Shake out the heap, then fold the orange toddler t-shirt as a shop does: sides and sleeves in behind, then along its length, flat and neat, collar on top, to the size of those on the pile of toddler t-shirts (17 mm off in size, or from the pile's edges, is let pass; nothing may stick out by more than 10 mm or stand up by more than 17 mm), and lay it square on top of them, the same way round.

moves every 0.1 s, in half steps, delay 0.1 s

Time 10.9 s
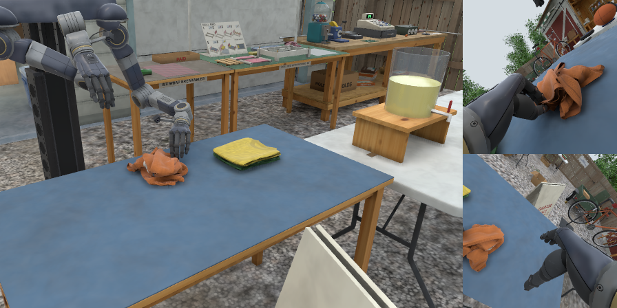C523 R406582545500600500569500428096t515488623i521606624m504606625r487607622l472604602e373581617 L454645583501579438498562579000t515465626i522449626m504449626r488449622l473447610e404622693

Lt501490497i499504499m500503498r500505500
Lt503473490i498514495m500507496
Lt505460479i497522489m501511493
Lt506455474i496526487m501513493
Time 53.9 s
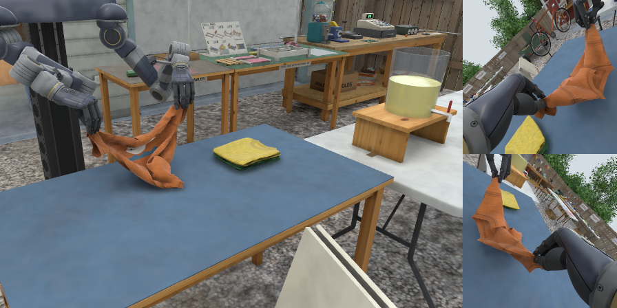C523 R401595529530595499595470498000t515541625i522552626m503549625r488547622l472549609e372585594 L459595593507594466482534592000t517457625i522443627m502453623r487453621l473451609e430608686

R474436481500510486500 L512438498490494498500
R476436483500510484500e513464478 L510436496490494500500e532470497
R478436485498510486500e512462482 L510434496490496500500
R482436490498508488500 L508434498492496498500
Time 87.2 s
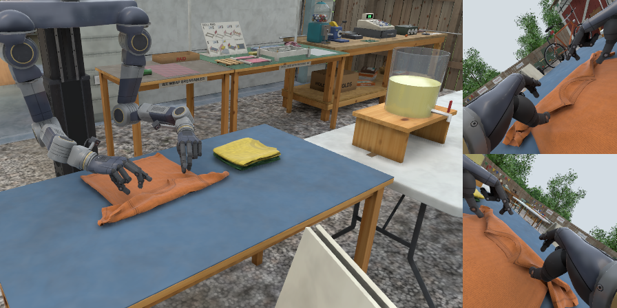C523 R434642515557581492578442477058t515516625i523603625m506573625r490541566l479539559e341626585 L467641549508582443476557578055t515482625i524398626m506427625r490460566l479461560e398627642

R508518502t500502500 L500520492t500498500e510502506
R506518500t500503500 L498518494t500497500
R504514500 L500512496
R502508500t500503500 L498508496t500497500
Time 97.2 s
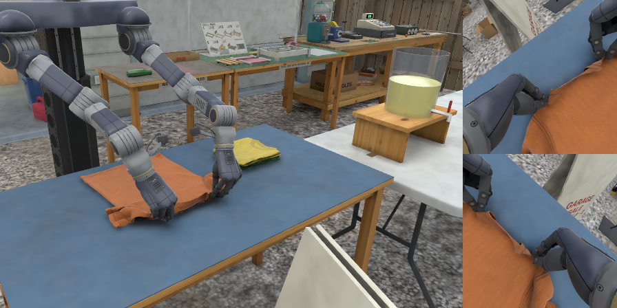C523 R460646488492595530580524445000t515537626i524549625m507550626r490543556l478541551e395587546 L494646519470595509449476583000t515455624i525451625m507450627r490457556l478458551e465589608

R498498502
hold
hold
R500502498500502500500 L500502500
R502504496498502500500 L502506498500498498500
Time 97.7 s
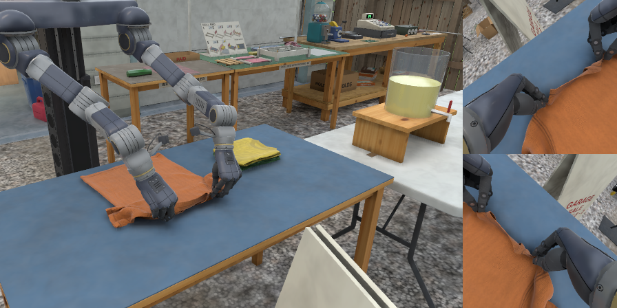C523 R461647487492595530580524445000t515537626i524549625m507550626r490543556l478541551e395587546 L495647519470595509449476583000t515455624i525451625m507450627r490457556l478458551e464589608

R502506496496502502500 L502506496502496498500
R500506496 L502504496502498498500
R500504496498502500500 L504504496502498496500
R502504496498502500500 L502504496t506458475
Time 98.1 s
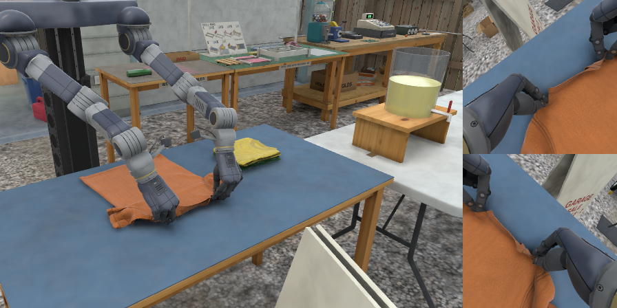C523 R462648486492595529579524443000t515537626i524549625m507550626r490543556l478541551e394587544 L496649518472595510447476581000t515455624i525451625m507450627r490457556l478458551e464588606

R500502498498502502500 L500502500500498498500
hold
R498498502
hold
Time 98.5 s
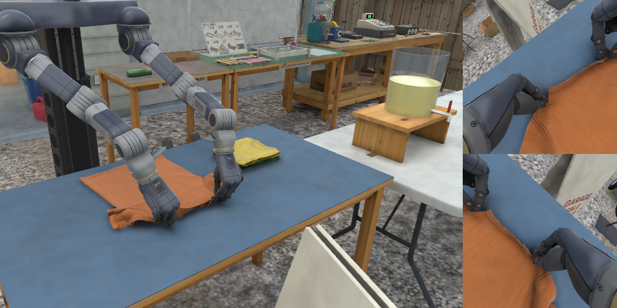C523 R462649486491596528578524442000t515537626i524549625m507550626r490543556l478541551e394586544 L496649518472596510446476581000t515455625i525451625m507450627r490457556l478458551e463587605

Ri493479489m497479486 Lt506459475
Rt504535483i496487494m498487491r499499502l500500501 L498498502t504471484i495512494m498515490r500501502l501501501
Rt501511494i499503499m499503497r500499503l500499503 Lt501496496i499497499m499498496r500501503l500501503
Rt500493498i500514500m500514499r500498508l500499505 Lt500514500i500485501m500486500r500502508l501503506
Rt500489499i499516500m500515500r500499505l500499504 Lt500518501i498484500m500485499r500501505l501502507
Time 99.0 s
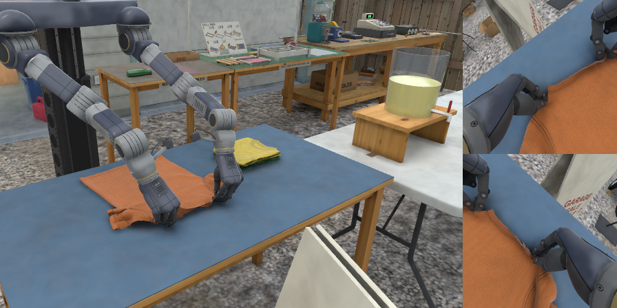C523 R462649486491596528578524442000t515540623i524554625m506555624r490541560l478541554e394586544 L496649518472596510446476581000t515456623i525445626m506444626r490458560l478460554e463587605

Rt500485501i499516500m500514501 Lt500520501i498486499m500487499l500501505
Rt500493501i499506500m500505501r500500502l500500502 Lt500509500i498495499m500494499r500500502l500500502
Rt500499500 Lt500502500i500499500l500500501
Rt500501500i500498500m500499500r500500502 Lt500498500m500501500r500500502
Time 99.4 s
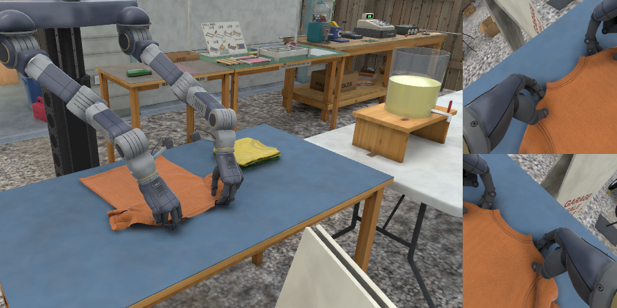C523 R462649486491596528578524442023t515528624i524566625m506566625r490541565l478540558e394586544 L496649518472596510446476581023t515472624i524434625m506434625r490459565l479461559e463587605

Rt500501500m500499500r500500502l500500501 Li500501500r500500502
Li500501500m500502501
Lr500501501
Rl501499502
hold
Rl501499501
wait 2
L496500504m500499500
hold
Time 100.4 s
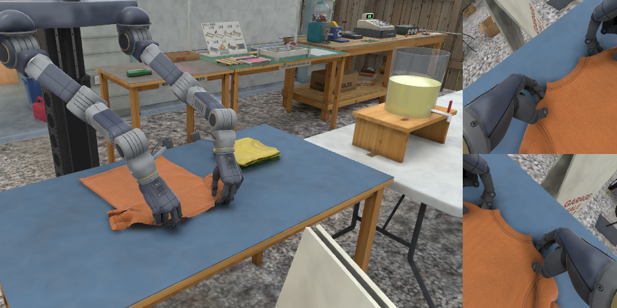C523 R462649486491596528578524442023t515528624i524566625m506565625r490540566l479539560e394586544 L496649518472596510446476581022t515472624i524435625m506435625r490460566l479461559e463588605

hold
hold
R498486500498500496500m500501500 L500486502498500498500t500501500i500499500m501498500
R498470498496500494500t500498500i500502500m500502500 L500470500494500496500t500502500i500498500m501497500
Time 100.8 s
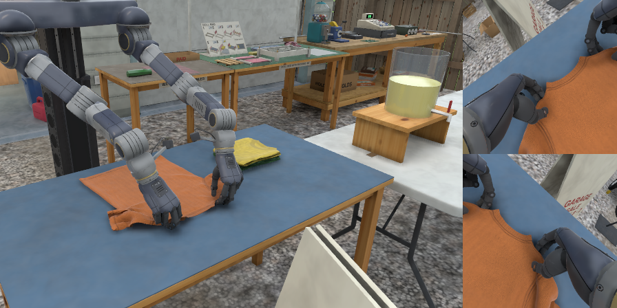C523 R462648485492596527578523442023t515528624i524566625m506566625r490540566l479539560e395587544 L496648518473596510446477581023t515472624i524434625m506434625r490460566l479461559e464588606

R498458500494498492500e511496520 L502458502492502496500m500498500
R494454500492494492500t500498500i500502500m500502500 L502452506490506494500t500502500i500498500m500498500
R490456498492484492500 L504454508490516492500e515498524
R484462496492476492500t500498500i500502500m500502500 L504462514492524492500t500502500i500498500m500499500e515496522
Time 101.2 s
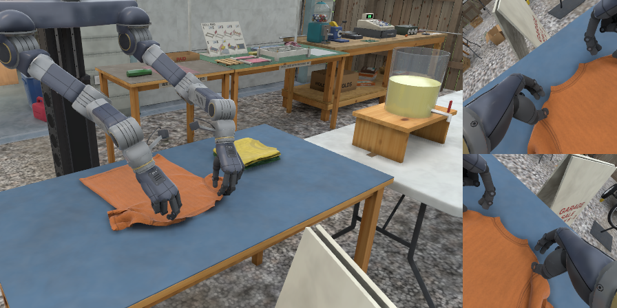C523 R462639485497598522583515446027t515526624i524568625m506568625r490540566l479539560e396587549 L497639519478598504450485585027t515474624i524432625m507432625r490460566l479461559e467589612

R478466493492474492500 L505466520492526492500i500499500e515498524
R472468493492472492500t500498500i500502500m500502500 L507468526492528494500t500502500i500498500m500499500e511502526
R466470493492472492500 L509470534492528494500i500499500e511506530
R460470493492472494500t500498500i500501500 L511470540492528492500t500502500i500498500m500498500
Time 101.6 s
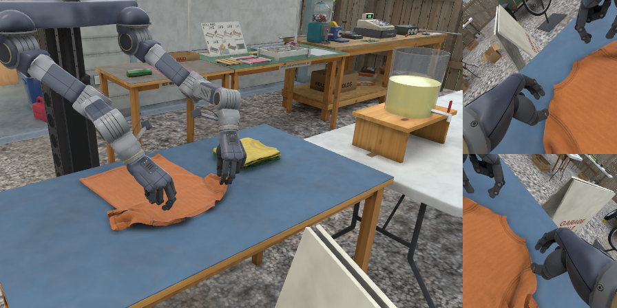C523 R455631482499599514594505466031t515524624i524570625m506570625r490540566l479539560e396588550 L500631525486599502471494595031t515476624i524430625m507430625r490460566l479461559e470590619

R452472491492472494500t500499500i500501500m500501500 L513472546492528492500t500501500i500499500
R446474489492474492500t500498500i500502500m500501500 L515474552492528494500t500502500i500499500m500498500
R440480488492474492500i500501500m500501500 L516478560492528494500t500501500i500499500
R434482488492472494500i500502500m500502500 L516480566492528492500t500502500i500498500m500499500
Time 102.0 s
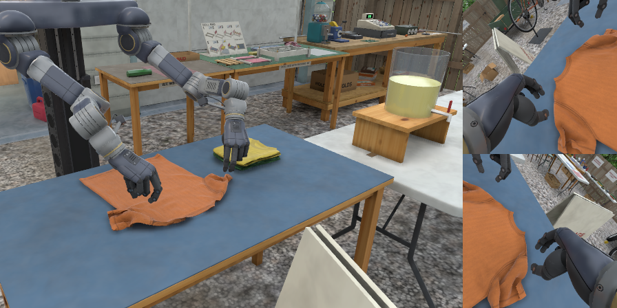C523 R445626480502600508599499484034t515522624i524571625m506571625r490540566l479539560e394590548 L504627535491600499489500599034t515478624i524429625m507428625r490460566l479461559e472592628

R428484486492472494500i500501500 L518484572492528492500i500499500
R424486486492472492500t500498500i500501500 L520486577492526494500i500499500m500499500
R420490488494474494500m500501500 L520490579492526494500
R424494488494476494500i500501500e483502472 L518492574494524494500t500501500i500499500m500499500e501502544
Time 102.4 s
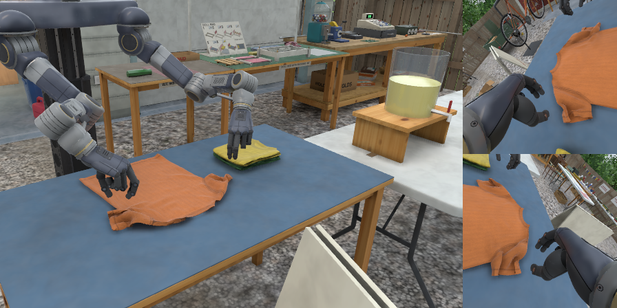C523 R429623476506600503600493505037t514521624i524572625m506573625r490540566l479539560e390593543 L508624552496600493510507599036t515479624i524428625m507428625r490460566l479461559e471596640

R440496490496482496500 L513496558496518496500
R460498495498488498500 L509498540498512496500
R480500497 L503500520
R492500498
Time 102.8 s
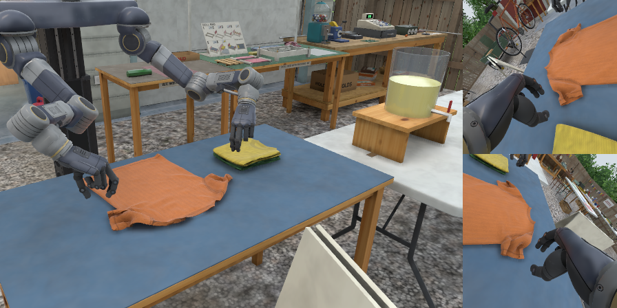C523 R420623475509600502598491515038t514520624i524573625m506573625r490540566l479539560e388593539 L511623561498600491520509598037t514479624i524427625m507427625r490460566l479461559e471596645

R498500500500500500500
L498498502500500500500
R498498502
R498500502t501500500 L496500500
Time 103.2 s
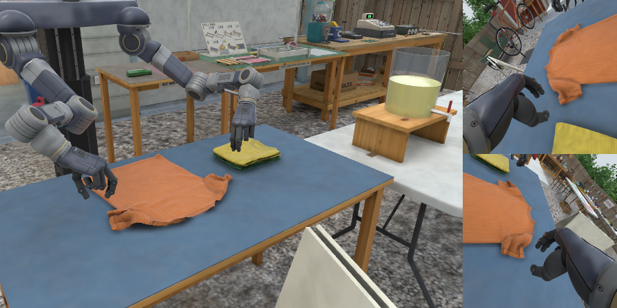C523 R420623475509600502598491515038t514520624i524573625m506573625r490540566l479539560e388593539 L511623561498600492520509598037t514479624i524427625m507427625r490460566l479461559e471596645

R504508502500496498500 L492508496498504500500
R512518504500488496500t500501500 L488518494496508502500t501499500m500501500
R518530504502482496500t500506499i500497499m500497499r500500499l500500499 L484530490496512502500t501495499i499503499m499503499r500500499l500500499
R524542507502478494500t500502500i500498500m500498500r500499500l501500500 L482540488494516502500t500498500i500502500m500502500r499500500l501500500
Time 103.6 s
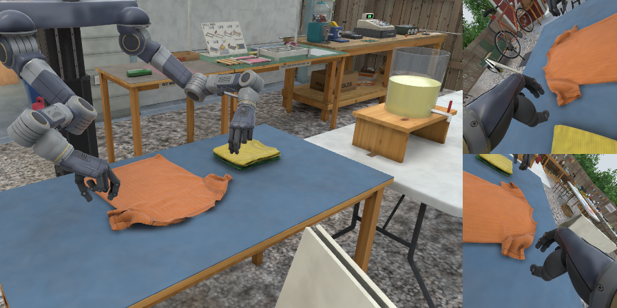C523 R423627475510599503597489523036t515522624i524573625m506573625r490540566l479539559e387593538 L509628560497599490525511596035t515478624i524427625m507428625r490460566l479461559e470598644

R524546507502474492500t501507499i499496500m500496499r500500499l500500499 L480546487494518502500t500494499i500503499m500503499
R520548507502474492500t500499501i500499501m500499501r500500501l500500501 L482548490494518502500t500500501i500501501m500500501r500500501l500500501
R514548506500476494500t500505500i500498500m500498500r500501500l500500499 L486548492494516502500t500496500i500502500m500502500r500499500l500500499
R510550508500480494500t500497501i500501500m500501501r500500501l500500501 L488550492494514502500t500502501i500500501m500500501l500500501
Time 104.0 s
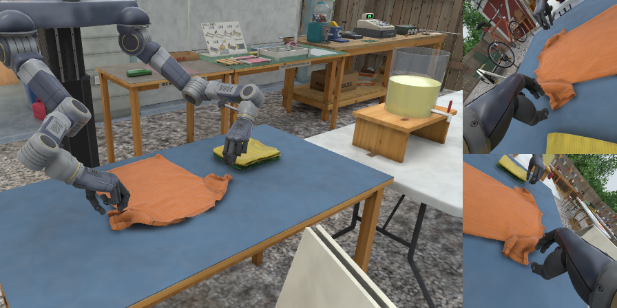C523 R428638477514599507590484541030t515525624i524570626m506570625r490540566l479539559e383593533 L506639557493599486538516591030t515475624i524430625m506430625r490460566l479461559e468600640

R506548508500488496500t500498500 L490548494l501500500
R504544506i500501500m500501500 L492544496m500499500
R500534504 L494532500
R500522504 L496520500r500501500
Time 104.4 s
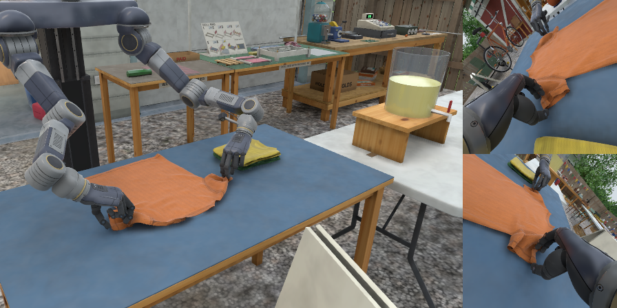C523 R429648478515598508587483546032t515523624i524571625m506571625r490540566l479539560e380594531 L504648556492598484540517590031t515476625i524430626m506430625r490459566l479461560e466602638

L498510500
R498502502
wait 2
Rt500503500i500499500m500498500 Lt500497499i500503499m500501499
R498502502t501514497i499493499m500493498r500500498l500500498 Lt500490498i499506499m500504499r500499498l500500499
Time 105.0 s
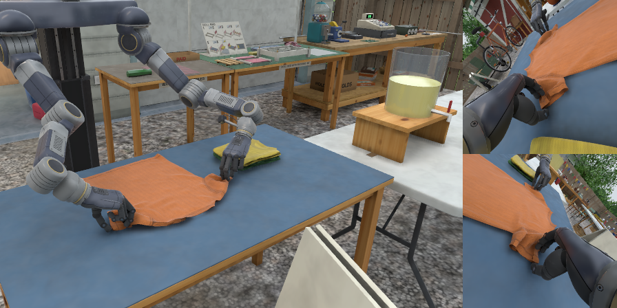C523 R429649478515599508587483546032t515524624i524571625m506571625r490540566l479539560e380594531 L504649555493599485540517590032t515476625i524430626m506430625r490460566l479461559e466602638

Rt502526493i499487497m500488496r500500497l501500497 Lt501483496i499509498m500507498r500500497l500500497
Rt503527491i499486496m500487495 L496502502t502478493i499511497m499510497r500500497
Rt501511496i500493498m500493498r500500497l501501497 L496498502t499506502i501497501m500499501r500500502l500500501e504494502
Rt499498502i500499501m500499501r500500497 Lr500500502l500500502
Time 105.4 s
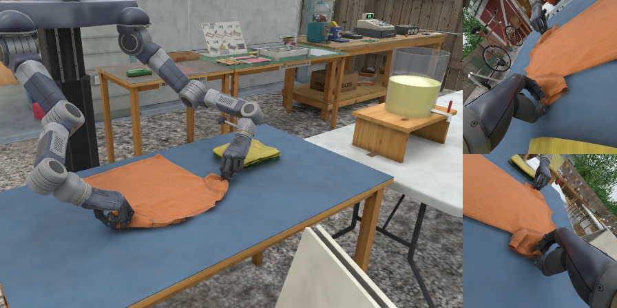C523 R430650478515598508587483546000t517546619i523559623m506559621r490540564l479539557e380595531 L504650555492599485540517590004t517458620i523440623m506438623r490460563l479461557e466602638

Rt499494503i500500501m500501502l500500498 Lt499516504i501492502r500500502
Rt499493503i500501501m500502502r500500497l500500498 Lt500508501i500497500r500500501l500500501
Rr500500498 Lt500502501i500502500m500502500
Rt499493502i500503501m500503501r500500501l500500501 Lt500499500i500501500m500501500
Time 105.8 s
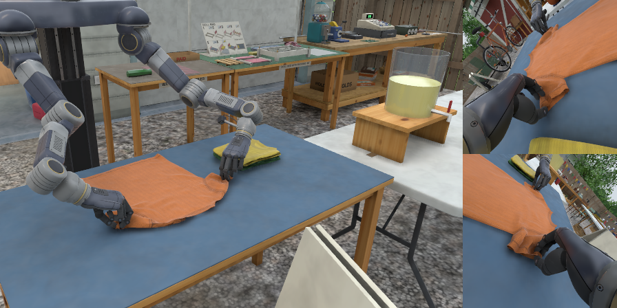C523 R429649478516598508587483545006t516539622i523560624m506560624r491540560l479540554e380595531 L504650555493598484540517590024t515471624i524432625m506433625r490460566l478461559e467601638

R498498502t499491502i501504501m500504501l500499503 Lt500492499i499504499m500503499r500500499l501500499
Rt500491502i501504501m500504501r499501505l500499505 L498502502t501484496i499507498m500506498r500500497l501500497
R498500502 Lt501484495i499508498m500507497
Rt500497501 Lt501491497i500505499m500504499r500500497l501500497
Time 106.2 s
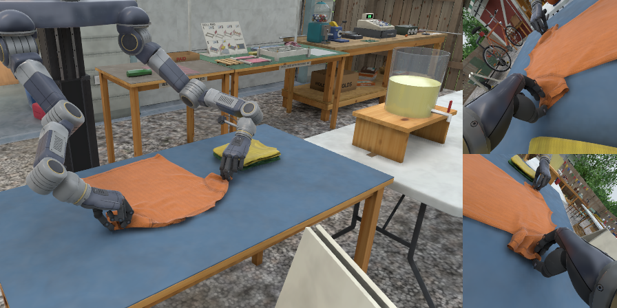C523 R429649478516598508587483545018t515531624i524564625m506564625r490540564l479539559e380595531 L504650556492599485540517590004t516458621i523439624m506439623r490460564l479461557e466602638

Rt500499501r500500502 Lt500496499i500503500m500503500r500500497l501500497
R496500502t501508498i499496499m500496499r500499500 Lt500496499i500503499m499504499
Rt502517495i499491498m500492497r500500497l501501498 L496498502r500500497l500500498
Rt502522492i498489497m499489496 Lt500499500i500502500m500502500r500499497l500500498
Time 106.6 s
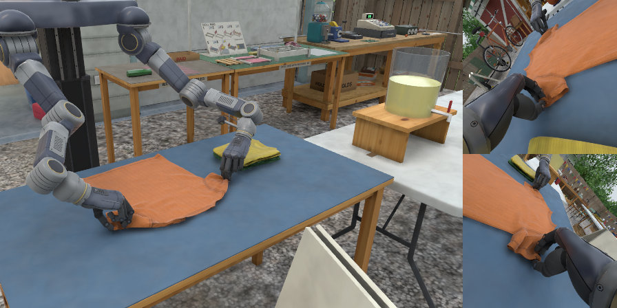C523 R429649478515599508587483545013t515535623i524562625m506563625r490540565l479539559e380595531 L504650556492598484540517590000t516455620i523441624m506441623r490460561l479461555e466602638

Rt501514495r500500497l501500497 Lt500502502i500500501m500500501
Rt501511496i499493498m500494498r500500497l500500498 Lt500501501i500501501r500499498l500499499
Rt502515494i499491497m500493497l500500498 Lt501492497i499505498m500505498r500499499
R496500504t502519491i499488496m500490496r500500497l500500498 Lt501486494i499508497m500508497l500499499
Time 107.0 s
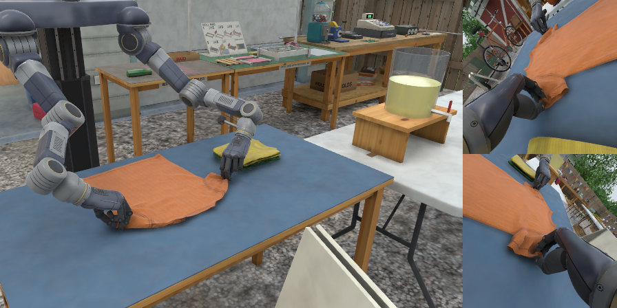C523 R429650478515598508587483545000t516544621i523558624m506557623r490540561l479540555e380595531 L504650556492598484540517590000t516456621i523442624m506442624r490459558l479460553e466602639

Rt503527485i497484493m499486493r500501497l501501498 L498500502t503479490i498512495m500511495r499499499l500499499
Rt503526486l501501498 Lt503479489m499511495
Rt502524487i497485494m499488494r500501498l500501498 Li498512496r500499499l500499499
Rt504527485i498482493m499487494r500501498l500501498 Lt503475486i497515494m499513493r500499499
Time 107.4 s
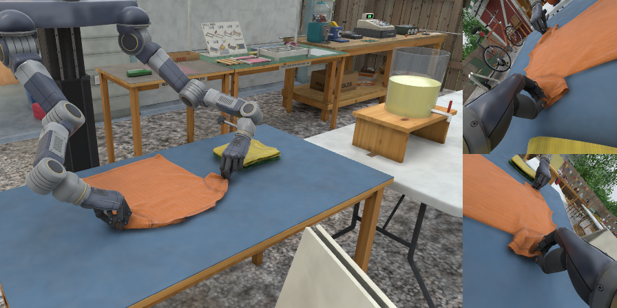C523 R429650479516598508587483545000t516545621i522558625m506556623r490541558l479541553e380595532 L504650556492598484540517590000t516455621i523443624m505444623r490458557l478459552e466602639

R498500502t504529483i498480492m499485493 Lt504471483i497517493m500515492
Rt504531482i498480491m499484492l500501499 L496500502t505470482i497518492m500516492r500499499
Rt504531481i497479491r500501499
Rt504531481 Lt503469481m497517491
